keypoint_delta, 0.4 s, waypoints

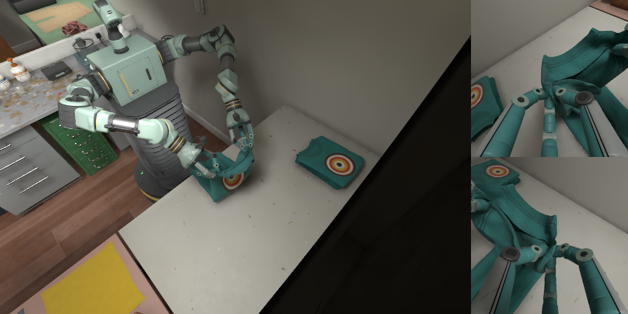R -111 710 488, 71 64 -30, -53 21 -82, 1, tips 0 -11 143, 5 5 141, -5 5 141. L 4 707 596, 27 64 -72, -84 -20 -50, 0, tips 0 11 147, 3 -5 146, -6 -3 147. Base. Camera 901, -4 78 62, 100 6 0

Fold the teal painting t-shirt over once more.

R507500492510496515490505483t500523484i476484478m522485479 L508500492460492477536510521t500467477i465523463m537520464 B491499500
